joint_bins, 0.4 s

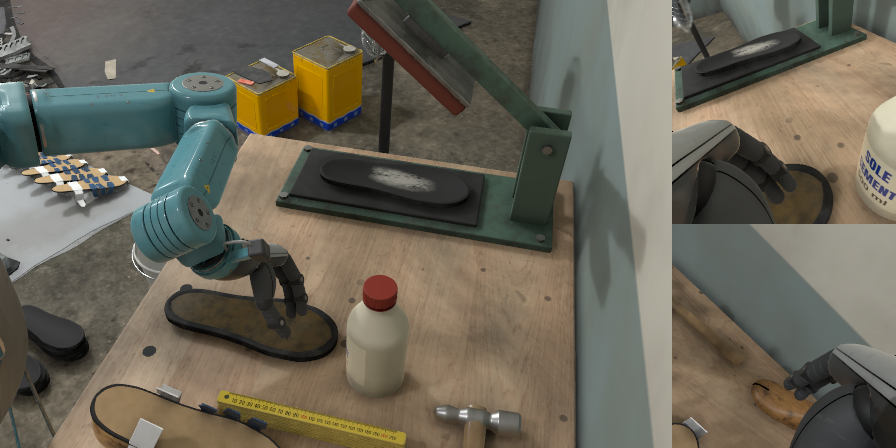R joints 112 44 -69 108 73 -98 59, 540 -189 247, 0 0 -100, 100 0 0, 96, tips 15 -12 123, 21 106 124, 4 106 125. L joints 92 40 -79 119 57 -115 169, 524 207 75, 43 -23 -87, -3 -97 24, 33, tips 15 -23 124, 21 -71 125, 4 -71 125. Torso joints 228. Camera 725 -310 726, -20 72 -66, 97 26 0

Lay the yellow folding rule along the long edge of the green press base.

128 128 128 128 128 128 128 255 128 128 128 128 128 128 128 128 128 171 55 85 24 183 129 96 87 128 128 128 128 128 128 128 128 128 128
